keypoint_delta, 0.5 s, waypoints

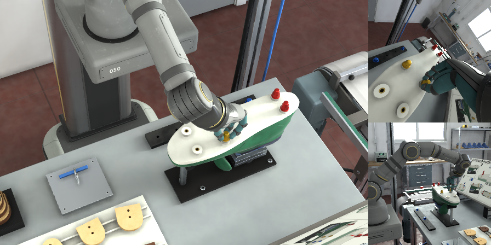R 136 1023 708, 0 100 0, 87 0 50, 7, tips 12 28 104, 20 46 105, 5 49 106. Base. Camera 1223, 4 81 58, 100 -5 0

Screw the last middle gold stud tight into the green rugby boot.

R501500500506500526491500476t501513496i499496499m499491496
